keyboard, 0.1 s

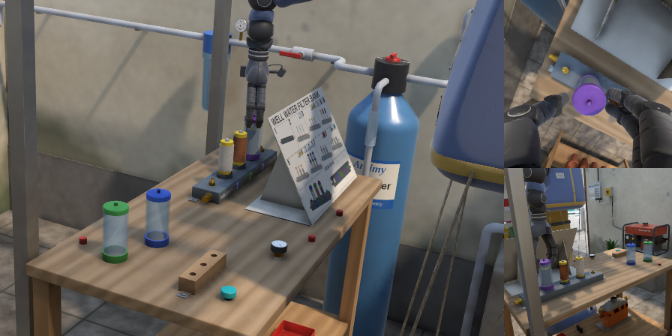R 56 630 2132, 1 100 1, 4 1 -100, 63, tips 0 -43 176, 15 42 178, -15 43 178. Base. Camera 798, 3 35 94, 100 -8 0

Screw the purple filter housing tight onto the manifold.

> a1 q11
